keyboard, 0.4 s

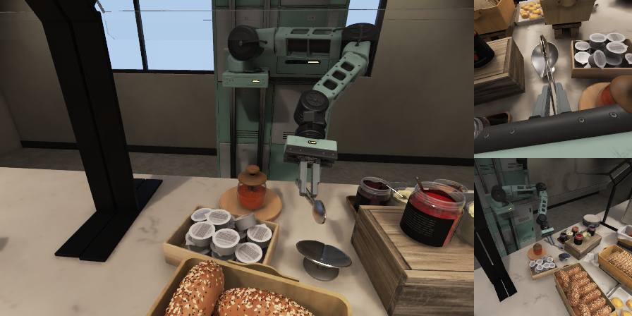R 153 284 447, -16 58 -80, -99 -8 14, 12. Camera 368, 0 42 91, 100 0 0

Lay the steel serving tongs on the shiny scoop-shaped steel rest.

> a4 f1 s73 k1 e3 x12
